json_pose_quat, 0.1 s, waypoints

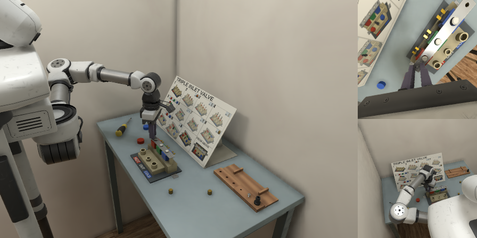R 592 88 89, 0 0 -100, -67 -74 0, 15. Base. Camera 208 -750 646, 46 75 -47, 86 -51 1
{"arm": {"position": [0.592, 0.088, 0.089], "rotation": [0.000, 0.934, -0.358, 0.001], "gripper": 0.015}, "base": [0.000, 0.000, 0.000]}

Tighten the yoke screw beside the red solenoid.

{"arm": {"rotation": [0.000, 1.000, 0.012, 0.000]}, "base": [-0.001, 0.001, 0.000]}
